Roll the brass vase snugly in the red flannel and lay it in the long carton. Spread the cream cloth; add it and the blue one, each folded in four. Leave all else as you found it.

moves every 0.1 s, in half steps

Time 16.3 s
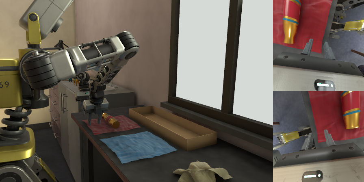C510 R445591522485594530589500546038e488495459 L430589556517593469411501454038e353516585

L486512496
L496504499
hold
hold
hold
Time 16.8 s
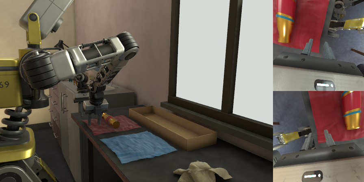C510 R445591522485594530589500546038e487496460 L428591556516594470411500454038e352516585

R502508501 L502508501
R505518503500500500496 L505518503500500500496
R507532504 L507532504
R509538504500500500497 L509538504
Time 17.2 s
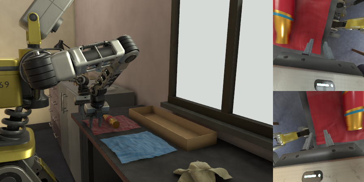C510 R446595523484594530589500546034e488498461 L429595556515594470411500454034e354517586

R507536502 L507536504
R502528501 L503528503
R501518502e506522498 L501518502
R502510501e512522490 L500510500
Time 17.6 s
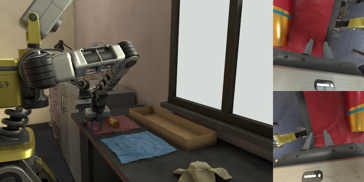C510 R447600524484594530589500546032e488503461 L430600557516594470411500454034e357518587

L500510500500500500497
hold
hold
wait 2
R502508499 L498508501
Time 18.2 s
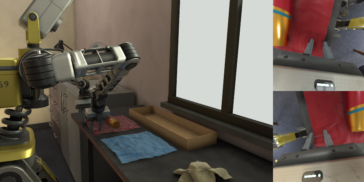C510 R447600523484594530589500546032e489505461 L430600557516594470411501454031e357518587

R502506501500500500497 L500506500499500502497
R504506501 L502506501499500502496
R507504502498500501490 L505504503500500500490
R511504503 L507504504500500500500
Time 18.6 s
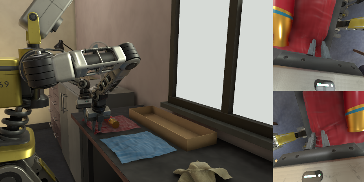C510 R448600524484594530589500546019e489505460 L431600557516594470411501454018e358518587

R512504505500502500490 L510504506500500500491
R512504505 L510504507
R512504505500500500495 L508504506500500500495
R509504504500500500495 L507504504501500502495
